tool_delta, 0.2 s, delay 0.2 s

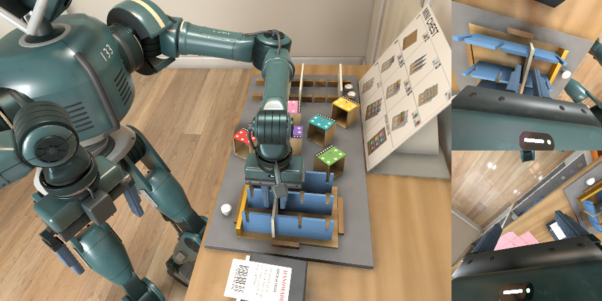R -236 449 312, 0 100 0, 60 0 80, 110. L 36 616 489, 0 100 0, -98 0 21, 24. Base. Camera 706, -8 68 73, 99 11 0

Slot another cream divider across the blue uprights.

L471501470500500500500 B500500500
